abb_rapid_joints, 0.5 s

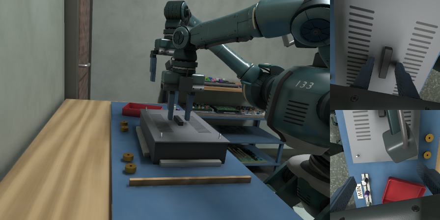R joints 130 31 -106 87 -55 94 133, 457 -133 178, 0 7 -100, 99 17 1, 110. L joints 130 7 -120 83 -46 78 149, 456 6 93, -1 1 -100, -100 1 1, 38. Torso joints 249. Base. Camera 648 643 272, -22 -94 -24, -97 20 10
T_ROB_R: MoveAbsJ [129.5,31.1,-106.3,86.7,-54.6,94.5,133.3], vmax, fine, tool0;
T_ROB_R: g_MoveTo 109.8;
T_ROB_L: MoveAbsJ [129.8,7.5,-119.6,82.6,-46.4,77.5,148.7], vmax, fine, tool0;
T_ROB_L: g_MoveTo 38.2;
Set_torso [249.5];
Set_base [0.0,0.0,0.0];

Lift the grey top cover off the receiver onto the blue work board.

T_ROB_R: MoveAbsJ [130.9,32.0,-107.5,88.6,-53.5,93.7,143.0], vmax, fine, tool0;
T_ROB_L: MoveAbsJ [129.4,7.5,-120.1,83.3,-46.7,76.5,150.0], vmax, fine, tool0;
Set_base [-0.1,0.0,0.0];
